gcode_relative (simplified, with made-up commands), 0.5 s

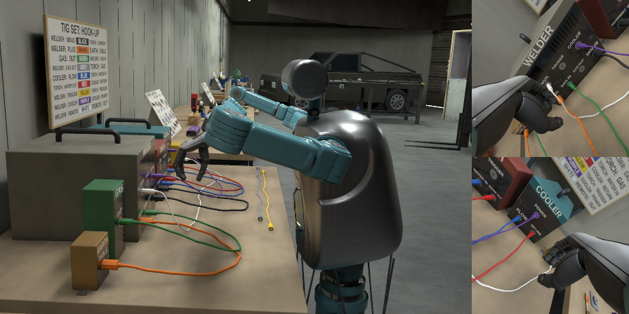R 492 -637 983, 3 -11 -99, 100 1 3, 29, tips 15 25 125, 24 69 125, 7 69 125. L 489 107 982, 5 16 -99, -100 0 -5, 29, tips 15 -25 124, 24 -69 126, 6 -69 126. Base. Camera 313 1412 1324, 3 -98 -21, -100 -4 3

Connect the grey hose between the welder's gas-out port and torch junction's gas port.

T1 G91 G1 X0.0 Y0.0 Z0.0 A0.0 B0.0 C0.0 S29.6
T2 G91 G1 X0.0 Y0.0 Z0.0 A0.0 B0.0 C0.0 S29.6
M100 (base) -17.8 -12.2 0.0
